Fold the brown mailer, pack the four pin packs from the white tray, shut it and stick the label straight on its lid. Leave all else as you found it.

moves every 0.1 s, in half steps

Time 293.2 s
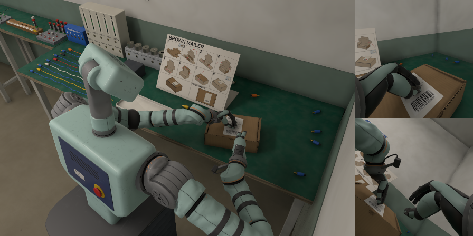C544 R552721440529555578519416551020t512523605i518556605m503555605e546701322 L551737475561576477450515415004t512468604i518453605m504450605e440722476

L491508468t500501501m499502501
R500498500 L492508467m499503501
L493508474m499504500
L497508487m499504500
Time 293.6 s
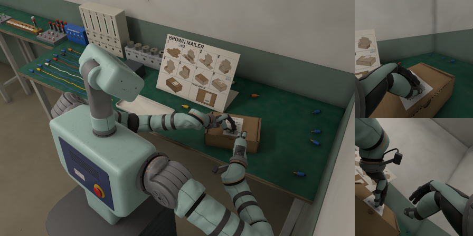C544 R552721439529555579520416551020t512523605i518556605m503555605e546701322 L549737469561576477450515415006t512469605i518452605m504449607e439725473

R497496500 L498510494m499506499
hold
Lm500507498
Lm500508498
hold
Lm500509497
hold
R500498500 Lm500509497
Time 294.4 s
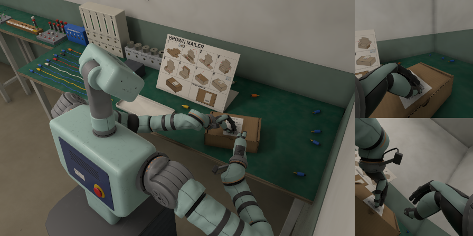C544 R552721439529555579520416551020t512523605i518556605m503555605e546701322 L550737468561576477450515415004t512469605i518452605m503452606e439725472

hold
hold
hold
R497496500t500495500i500505500m500505500 L497488500m500504499
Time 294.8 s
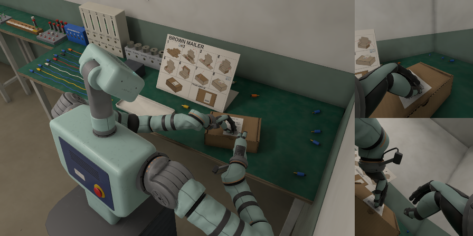C544 R552721439529555579520416551020t512523605i518556605m503556605e546701322 L549737468561576477450515415002t512469605i518452605m503456604e439725472

R494492500t500489500i500511500m500511500 L492466499t500502500i499498500m500501499e507484518
R490490498t500486500i500514500m500514500 L470444499501500504500t500507500i499493500m500490501e497472545
R490490498 L446436499504500507500t500513500i500488500m500483502e487464561
R490492498 L432440495504498507500t500517500i500484500m500481502e482464561
